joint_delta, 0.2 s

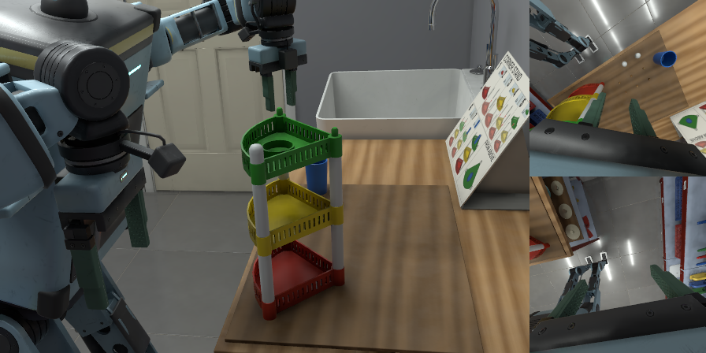R joints 113 89 -70 138 -70 107 -128, 268 -373 327, 0 0 -100, 0 -100 0, 110. L joints 114 67 -80 131 -77 101 20, 342 288 300, 0 0 -100, 71 71 0, 42. Torso joints 479. Base. Camera 551 -901 676, -19 89 -41, 98 18 -7

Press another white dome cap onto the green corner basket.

R497500497500497499499500 L447554459526427448461500 T501 B500500500
